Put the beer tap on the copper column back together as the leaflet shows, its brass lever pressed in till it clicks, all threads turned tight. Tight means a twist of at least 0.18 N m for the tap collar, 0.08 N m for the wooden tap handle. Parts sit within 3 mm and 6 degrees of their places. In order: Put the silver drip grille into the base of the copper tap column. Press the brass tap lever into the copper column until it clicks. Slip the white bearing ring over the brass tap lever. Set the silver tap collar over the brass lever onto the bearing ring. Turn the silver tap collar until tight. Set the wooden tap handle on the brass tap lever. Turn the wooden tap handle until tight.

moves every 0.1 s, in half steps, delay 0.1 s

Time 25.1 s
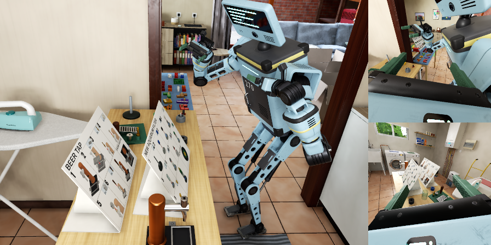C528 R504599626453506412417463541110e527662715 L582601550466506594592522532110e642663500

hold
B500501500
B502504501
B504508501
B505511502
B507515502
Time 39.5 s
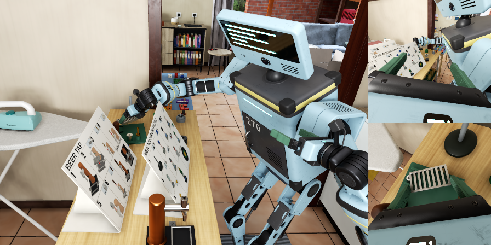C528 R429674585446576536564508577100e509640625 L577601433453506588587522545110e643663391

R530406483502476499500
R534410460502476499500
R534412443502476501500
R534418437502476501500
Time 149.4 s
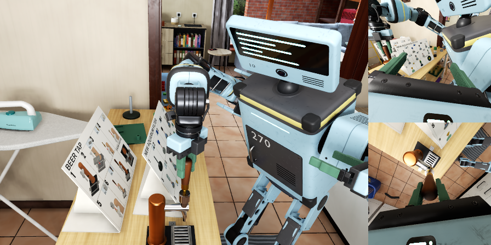C528 R504624408500600499577500564032e506575485 L591601402440506579579522558110e662663372

R498502499500560500500
R499500498500540500500
R499500498500524500500
R499500498500514500500
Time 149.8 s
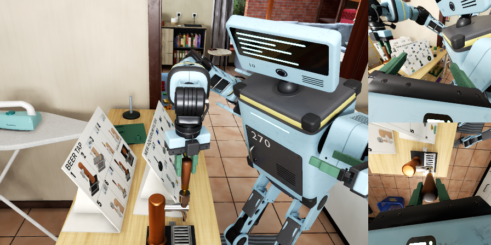C528 R504624408500600499596500529031e507574485 L591601402440506579579522558110e662663372

R498500499500508500500
hold
hold
R498500499500502500531
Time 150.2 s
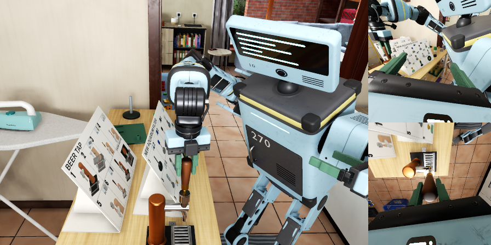C528 R504624408500600499596500526031e507573485 L591601402440506579579522558110e662663372

hold
hold
hold
R502498501500498500523
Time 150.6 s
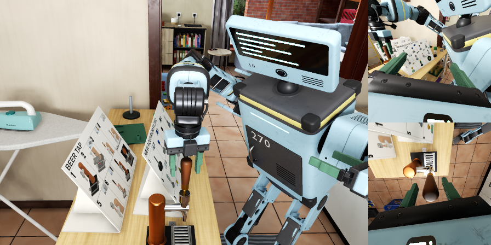C528 R503624408500600499597500525062e507573485 L591601402440506579579522558110e662663372

R500490500495494503500
R500480500490490506500
R499466502483482510500
R501456502478478513500
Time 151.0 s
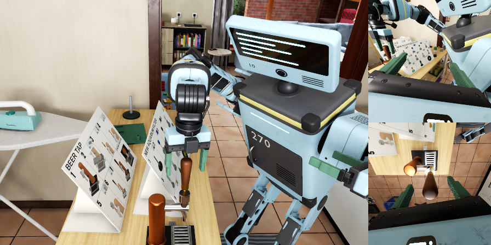C528 R503620408496600492594507533085e506570489 L591601402440506579579522558110e662663372

R502452507477476514500
R506454514477474514500
R514460533477476516500
R523468552478478519500
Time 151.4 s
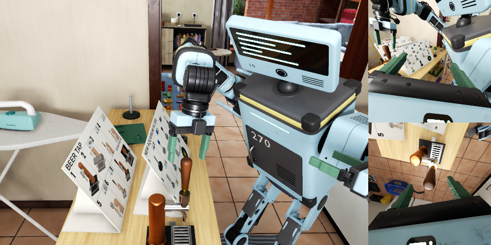C528 R505610412487595472585525547085e503562503 L591601402440506579579522558110e662663372

R527474561481478517500
R526480557481480516500e494474588
R519486543487486511500
R513492527494490507500
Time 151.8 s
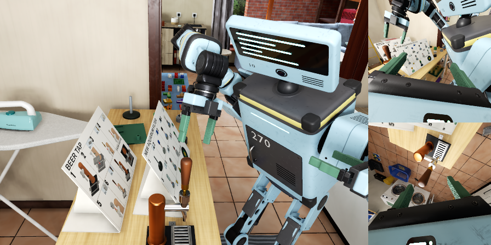C528 R510605424481588457573542554085e501557521 L591601402440506580579522558110e662664372

R507496512497494503500
hold
hold
hold
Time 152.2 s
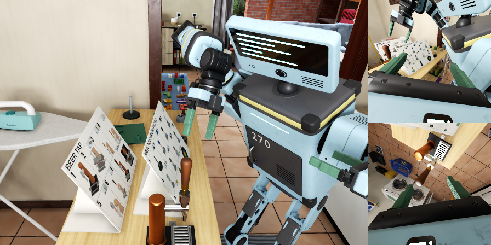C528 R511605425481587455571544555085e501556524 L591601402440506579579522558110e662663372

hold
hold
hold
hold
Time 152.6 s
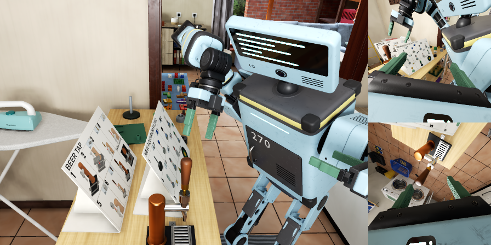C528 R511605425481588456571544555085e501556524 L591601402440506579579522558110e662663372

hold
hold
hold
hold
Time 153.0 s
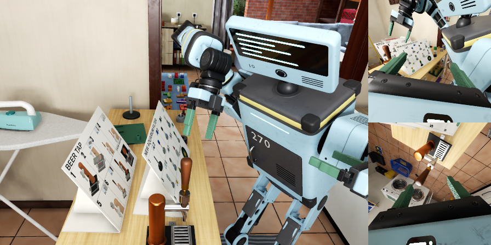C528 R511605425481588456571544555085e501556524 L591601402440506579579522558110e662663372

done
